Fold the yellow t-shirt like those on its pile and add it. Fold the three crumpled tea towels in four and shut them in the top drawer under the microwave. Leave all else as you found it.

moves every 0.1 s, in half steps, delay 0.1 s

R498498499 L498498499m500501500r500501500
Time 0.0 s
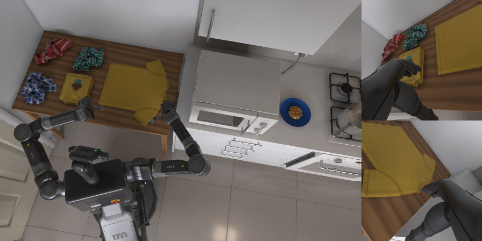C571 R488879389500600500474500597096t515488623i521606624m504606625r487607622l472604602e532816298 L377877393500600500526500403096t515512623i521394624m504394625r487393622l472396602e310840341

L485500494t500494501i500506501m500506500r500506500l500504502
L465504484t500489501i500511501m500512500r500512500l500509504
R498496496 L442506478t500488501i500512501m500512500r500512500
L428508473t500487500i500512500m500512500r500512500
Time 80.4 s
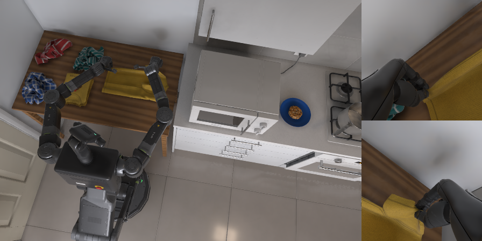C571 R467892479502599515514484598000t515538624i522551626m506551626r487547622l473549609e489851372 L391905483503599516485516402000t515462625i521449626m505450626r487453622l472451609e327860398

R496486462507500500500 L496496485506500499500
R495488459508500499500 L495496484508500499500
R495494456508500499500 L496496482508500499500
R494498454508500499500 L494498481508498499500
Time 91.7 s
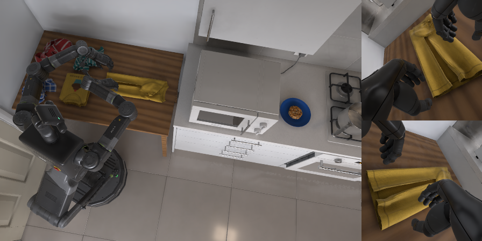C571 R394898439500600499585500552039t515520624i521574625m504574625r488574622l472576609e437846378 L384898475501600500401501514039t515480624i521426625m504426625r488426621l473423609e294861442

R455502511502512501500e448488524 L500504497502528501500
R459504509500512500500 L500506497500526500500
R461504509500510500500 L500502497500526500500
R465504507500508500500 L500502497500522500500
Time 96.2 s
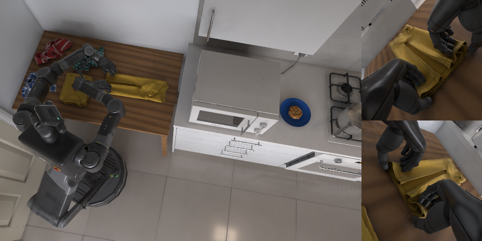C571 R382914444507600503591493541029t515524625i521569625m504569625r488567622l472569609e418858385 L387914475506600497410507544032t515478624i521431625m504431625r488431621l473429609e305870440

R507506500t500507499i500496500m500495500r500494500l500495500 L505504494t500495500i500504500m500504500r500504500l500505500
R506506499t500506499i500496500m500495500r500494500l500495500 L505504496t500495500i500504500m500504500r500504500l500505500
R504504498t500504500i500496500m500496500r500494500l500495500 L505504496t500494499i500504500m500504500r500504500l500505500
R504504498t500503500i500496500m500496500r500494500l500495500 L505504494t500494499i500505500m500504500r500504500l500506500
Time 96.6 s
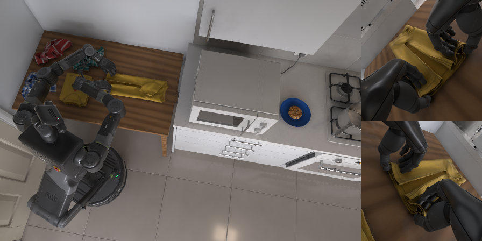C571 R383914445507600503591492541017t515531624i521564625m504564625r488559622l472562609e419858385 L388914474506600497410507544024t515474625i521436625m504436625r488436621l472435609e306870440

R506504499t500503500i500496500m500496500r500494499l500495500 L505502494t500495500i500505500m500504501r500504500l500506500
Rt500504500i500496500m500497501r500494499l500495500 L504502495t500496500i500505500m500504501r500504500l500506500
R504504498t500504500i500496500m500497501r500494500l500495500 L504502495t500496500i500505500m500504500r500504500l500506500
R504504498t500504500i500496500m500497501r500495500l501495500 L504504495t500495500i500505500m500505500r500504500l500506500
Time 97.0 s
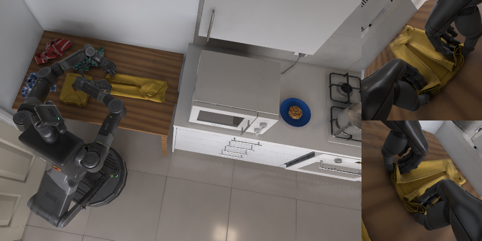C571 R384914445507600503591492541010t515535624i521559625m504560625r487552621l472556609e419858385 L389914474507600497410508544013t515469624i521441625m504441625r488441621l472442610e306870440

R506504499t500505500i500495500m500496501r500495500l501495500 L504504495i500506500m500505500r500504500l500506500
Rt500505500i500495500m500496501l500495500 L502504497t500495500i500506500m500504500r500504500l501506500
R504506498t500506500i500494500m500496501 L502504497t500494499i500506499m500505500r500504500
Rt500507499i500494499m500501500 Lt500493499i500507498m500505500r500504500
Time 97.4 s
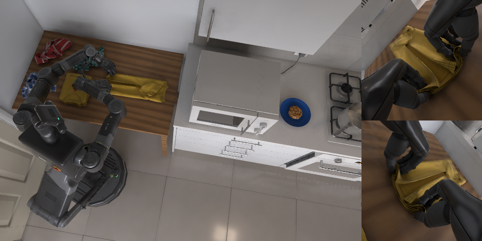C571 R385914446507600503591492541004t515536625i521556626m504556625r487547622l472550609e420858385 L390914473507600497410508544006t515466625i521446626m504445625r488446621l472450610e307870440

Rt500504499i500492499m500501500 Lt500497499i500507498m500505500r500504500
R501506498t500508498i500495499m500498500r500501500 Lt500494498i500503499m500501499r500505500
Rt502523491i499488495m500494498 Lt501478493i499510496m501505497
Rt504536483i498482491m500491496 Lt503465485i498517492m501509495
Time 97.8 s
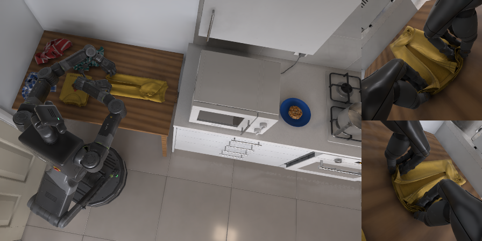C571 R385914446507600503591492541003t515536626i522553626m504555625r487547622l472549609e420858385 L390914473507600497410508544004t516466625i522449626m504447626r488451622l473451610e307870440

R500504497t505543477i497478489m501489495 L498502499t504460480i497521490m501511495
R498498496 L496498499
R497492498t506540478r500499500 L493492500i498523489
R494486498 L491484499m501511494
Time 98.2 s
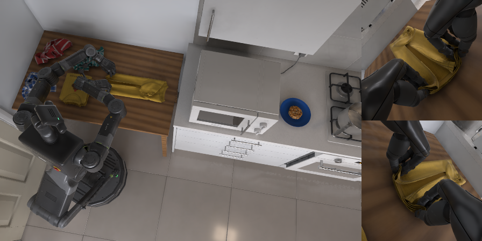C571 R385913446507600503591493541000t515540625i521554626m504555625r487548622l472549609e420858385 L389914473507600497410508544000t516459624i522446627m504448626r488453621l473451610e307870440

R492478497 L491478499
R492474497 L491474499i497525488
R491476499 L491474499e492484504
R493480500 L492480497
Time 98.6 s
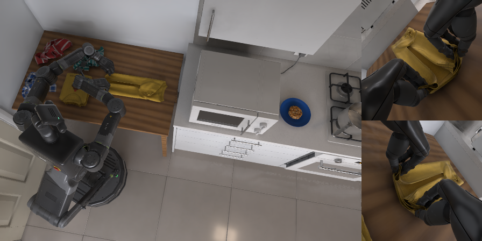C571 R383910446506600503591493541000t515540625i522554626m505555626r487547622l472549609e419856385 L388910473507600497410507544000t516458624i522446627m505448625r488453621l473451610e305868441

R496484499 L494484498
R498490499
hold
hold
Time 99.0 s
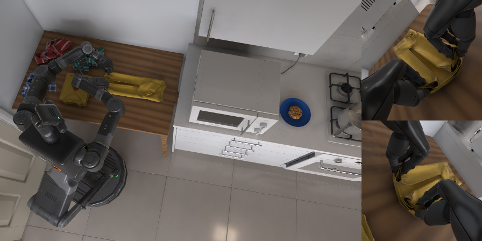C571 R382907446506600503591493541000t515541625i522554626m505555625r487547622l472549609e418855386 L387907474507600497410507544000t516458624i522446627m505448625r488453621l473451610e303866441

hold
Rt505538479
L501498496
R500500497
L501498496
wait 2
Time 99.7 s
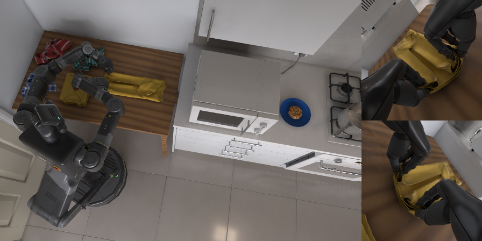C571 R382908446506600503591493541000t515541625i522554626m505555625r487547622l472549609e418855386 L387907473507600497410507544000t516458624i522446627m505448625r488453621l473451610e303866441

R496492495500496500500 L492492497500496500500
R491484491500492500500 L481486496500492500500
R488478489500490500500 L472480494500488500500
R485478489500488500500 L471476492500488500500
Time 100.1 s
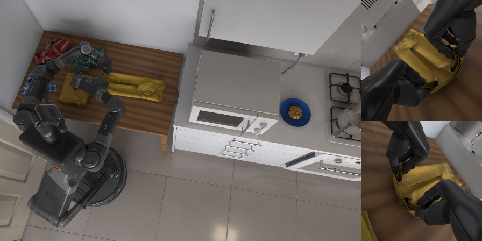C571 R381906445506600503590493544000t515541625i522554626m505555625r487547622l472549609e418854386 L384906473507600497409507540000t516458624i522446627m505448625r488453621l473451610e300866441

R485476489500486500500 L471474489500488500500
R487474488500486500500 L471474489500486500500
R487472483500486500500 L469472488500484500500
R490472480500484500500 L470470483500484500500
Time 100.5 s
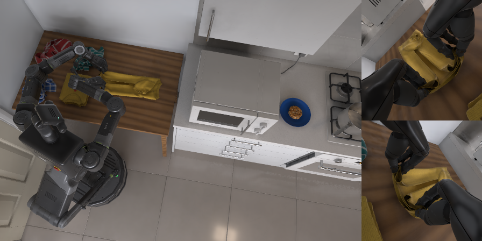C571 R378901444506600504585493552000t515541625i522554626m505555625r487547622l472549609e419852386 L378901471507600498405507531000t516458623i522446627m505448625r488453621l473451610e290866441

R493470480500484500500 L473468480500484500500
R495468476500482500500e519466491 L474468478500484500500
R496466472500482500500e520454490 L474466474500484500500
R498464469500484500500e524458488 L475466470500484500500
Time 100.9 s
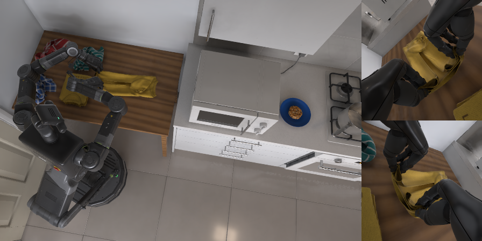C571 R376895439506600504578493562000t515542625i522554626m505555625r487547622l472549609e423847384 L372895468507600499402508520000t516458623i522446627m505448625r488453621l473451610e280864440

R498466466499484502500e524468488 L474466464499482502500
R498464466500484500500e522464487 L477466461499482502500
R496464462500482500500e519452484 L477464456500484500500e459478488
R495464459500482500500e517444480 L479464455500484500500
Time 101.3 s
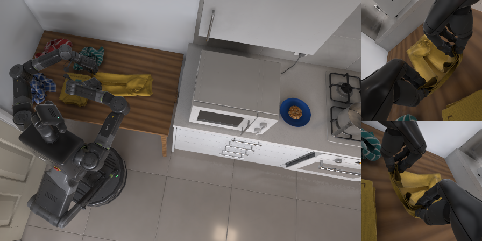C571 R375888433505600505570493571000t515542624i522554626m505555625r487547622l472549609e427839382 L367888461507600499401507508000t516458623i522446627m505448625r488453621l473451610e271860438

R495464459500482500500e515446479 L481464454500482500500
R498466459500484500500e517460480 L485466452500482500500
R499468460499486502500e519472481 L490468453500484500500
R499468460499486502500e515464479 L496466455500488500500
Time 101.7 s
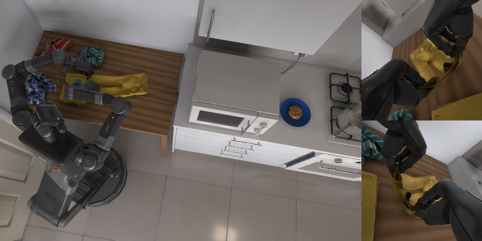C571 R374881425505600506561492579000t515542624i522554626m505555625r487547622l472549609e431829377 L363882451507600500400507495000t516458623i522446627m505448625r488453621l473451610e264856435

R502470460500488500500e514456478 L497470456499490502500
R507472460500490500500e516464475 L500472456499490502500e496488499
R511470461500492500500 L503470455500490500500e500484500
R515476459498492499500 L507476456500492500500
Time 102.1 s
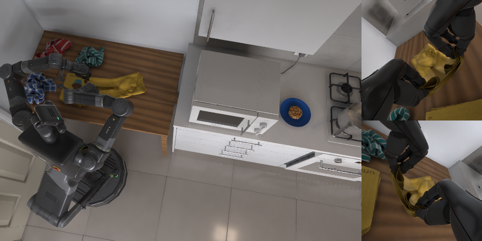C571 R375876417504600506554493584000t515542624i522554626m505555625r487547622l472549609e435821372 L363876443507600501401507487000t516458623i522446627m505448625r488453621l473451610e262853434

R521474461500492500500 L511472458500492500500
R521478461499492502500 L512476457500494500500
R522478464500492500500 L513478458500494500500
R520478465500494500500 L514480461500494500500
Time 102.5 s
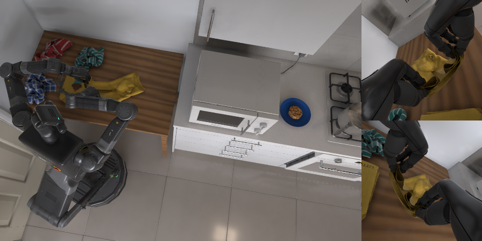C571 R378871409503600506549493587000t515542624i522554626m505555625r487547622l472549609e441818367 L365871434507600501402507482000t516458623i522446627m505448625r488453621l473451610e263850435

R520482465500494500500 L514482463500492500500
R519484467500494500500 L515484466500494500500
R518486471500494500500 L512484469500494500500
R515488476 L512486474
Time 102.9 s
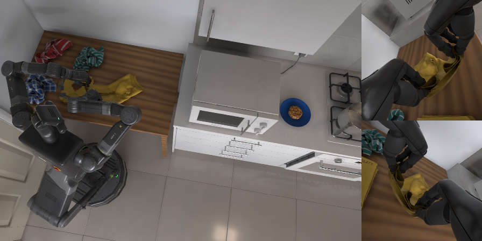C571 R382868403503600506545493589000t515542624i522554626m505555625r487547622l472549609e446817362 L367868427507600501403507478000t516458623i522446627m505448625r488453621l473451610e267848437

R509492484500498500500 L507490483
hold
hold
hold
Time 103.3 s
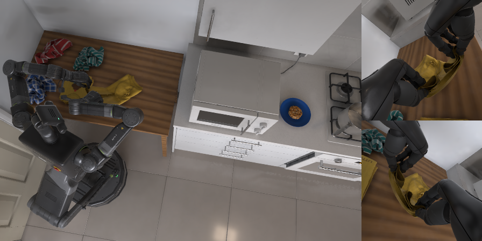C571 R384867401503600507544493590000t515542624i522554626m505555625r487547622l472549609e449817359 L369867425507600502403507476000t516458623i522446627m505448625r488453621l473451610e270846438

hold
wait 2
R510498507500498500500 L506500505500498503500
R517500517499498502500 L512502514
R525504523498498503500 L520504520498498503500
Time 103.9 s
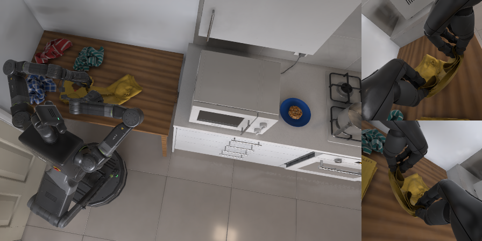C571 R385867402503600506543493590000t515542624i522554626m505555625r487547622l472549609e450817359 L369867426506600502403507476000t516458623i522446627m505448625r488453621l473451610e270846438

R528506526 L522506524498498503500
R530506527499498502500e521514485 L524506525
R530508530498498503500e521516485 L524506528500496503500
R534508532498496503500e521520485 L527506527498496503500
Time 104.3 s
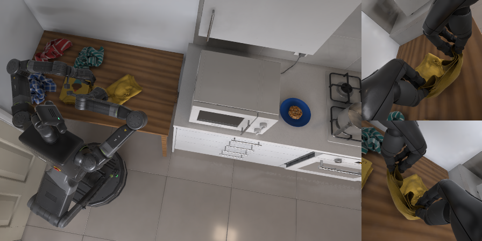C571 R391868408501600504542496591000t515542624i522554626m505555625r487547622l472549609e454821356 L374868431504600500403504474000t516458623i522446627m505448625r488453621l473451610e275847439

R535510533498496503500 L529510531498496503500
R538510536498498503500 L532512531499498504500
R538514536498498503500 L534512532499498504500
R541514535498498503500 L537514534498498503500
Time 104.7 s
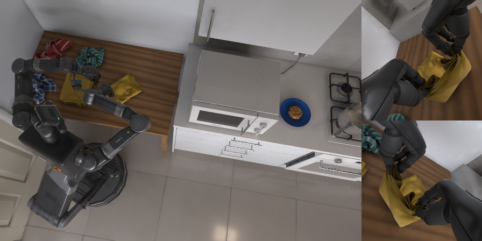C571 R398871415498600502541499591000t515542624i522554626m505555625r487547622l472549609e458825354 L380871438501600499404501472000t516458623i522446627m505448625r488453621l473451610e281847441

R544516535498498503500 L538516536498498503500e540500507
R546516536496498505500 L543518536498498503500
R546518536496498505500e513518489 L546516536498498503500
R547520537496500505500 L547520534496498505500
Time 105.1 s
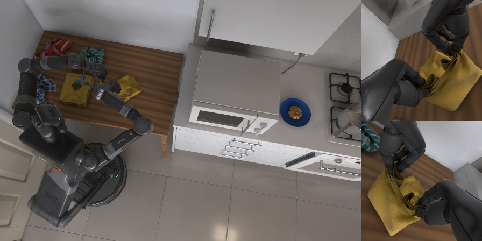C571 R407875423495600499539503592000t515542624i522554626m505555625r487547622l472549609e461831351 L388875446499600496404498471000t516458623i522446627m505448625r488453621l473451610e289848442

R546524536498500503500 L545522533496498505500
R544526532499500504500 L542526533496498505500
R542528531498498506500 L541528532498498503500
R540530529496498505500 L538530530498500503500
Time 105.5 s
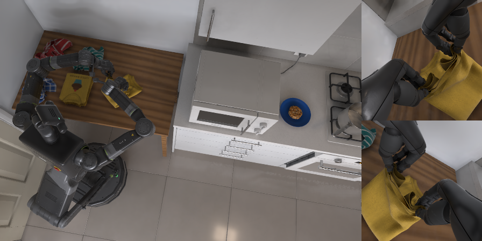C571 R416880431492600497538506592000t515542624i522554626m505555625r487547622l472549609e463835350 L398880453495600493405493470000t516458623i522446627m505448625r488453621l473451610e300849443

R536534529496500505500 L534534528498500503500
R533536526498500503500 L533538526496500505500
R530542524498500503500 L531540525
R526542522498500503500 L528540523498500503500
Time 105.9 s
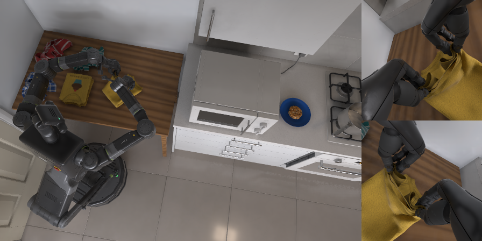C571 R424888437489599494537510592000t515542624i522554626m505555625r487547622l472549609e464841350 L405888459492599490405489470000t516458623i522446627m505448625r488453621l473451610e309852442

R523542519498500503500e497520508 L523542519498500503500
R520538517498500503500 L521538515498500503500
R518536513 L518536513
R515536511499502502500 L515536511500500503500
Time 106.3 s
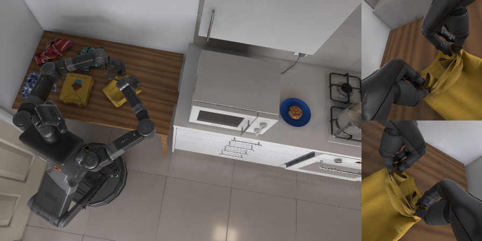C571 R429897441486599492537513592000t515542624i522554626m505555625r487547622l472549609e464845352 L410897463489599488405486471000t516458623i522446627m505448625r488453621l473451610e317856440

R513534509499500502500 L510534510500500503500
R510530507499500502500 L507530508499500502500
R506526505 L506526505
R500514503 L503514502
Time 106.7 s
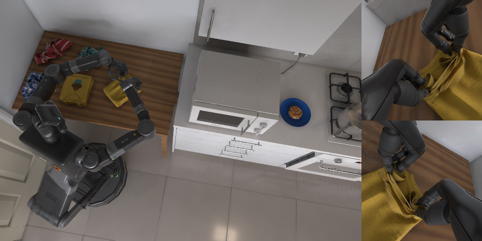C571 R431904443485598490537515592000t515542624i522554626m505555625r487547622l472549609e464849353 L412904465487598487406484471000t516458623i522446627m505448625r488453621l473451610e322859439

R500504500
hold
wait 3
R497496500
R496496499 L497496500
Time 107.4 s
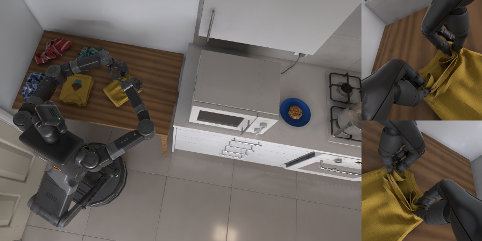C571 R432906443485598491537515592000t515542624i522554626m505555625r487547622l472549609e464851353 L413905466488598488406485471000t516458623i522446627m505448625r488453621l473451610e323860438

hold
hold
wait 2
R502502501 L500504500e506496499
R505508504502500497500 L505508504502500497500
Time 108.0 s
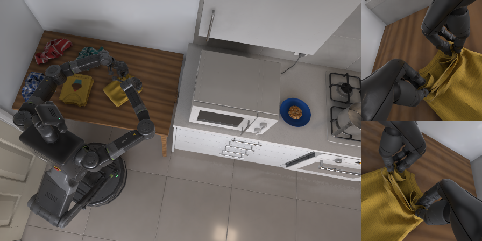C571 R431905443485598491537514592000t515542624i522554626m505555625r487547622l472549609e463851353 L413905466488598487406485471000t516458623i522446627m505448625r488453621l473451610e323860438

R508512506504500495500 L508512506
R507514508505500496500 L508514506504500495500
R507514508504500498500 L508514506504500495500
R506512505502500497500 L505510506504500495500
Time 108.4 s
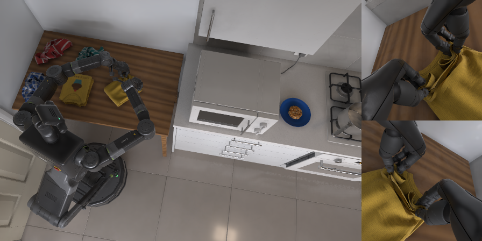C571 R433908445487599493538511592000t515542624i522554626m505555625r487547622l472549609e463852353 L415908467490599489405487471000t516458623i522446627m505448625r488453621l473451610e324860438

R503504502 L502504504
R500500500501500498500
hold
hold
hold
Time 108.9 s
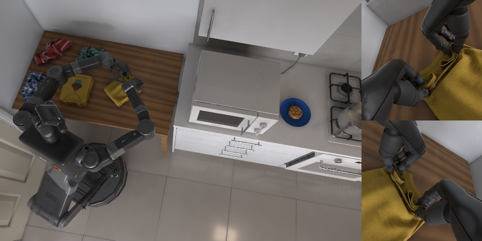C571 R434910446488599494538510592000t515542624i522554626m505555625r487547622l472549609e463853353 L416910468492599490405489471000t516458623i522446627m505448625r488453621l473451610e324862438

R500498500501500498500t505534481i497479490m500491495r500502500l500502500 L498498499501500498500t504470484i497523490m500509495r499499500l499499500
R502500501502500497500t503516492i498492496m500500498r500508500l499508501 L500500500t502486493i499507497m500499498r499491501l497491501
R502500501502500497500t501492499i499510500m500511500r499518501l499519501 L502500501504500498500t500508500i499492499m500488500r500485501l498482501
R502500501502500497500t500481500i499515499m500513500r500520500l500520500 L503500502504500498500t499518501i499484499m500483500r500483500l501480500
R503498502502500497500t501479501i500516499m500514501l501513499 L503500502504500495500t499521502i499485499m500485500r501489500l502485499
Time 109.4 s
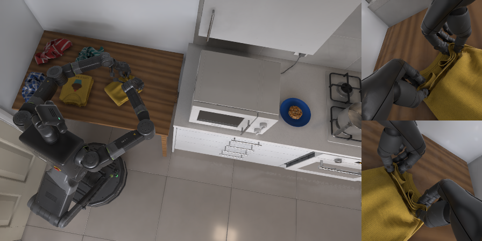C571 R435910446490599495538508592005t515540623i521559626m504561625r487559622l471562610e463853353 L416910469493599492405491470004t516460623i521442626m504441625r487442622l470439611e324862438

R503500502502500497500t500485501i500509499m500507500r501508499l501507499 L503500502t499514501i500489499r500491500
R505500504504500495500t500496500i500502500l501503500e498496503 L503498502502500497500t500505500i500497499m500497500r500494500
R505500504504500495500 L505498504502500497500
R506496505 L506500505504500495500t500499500i500501500
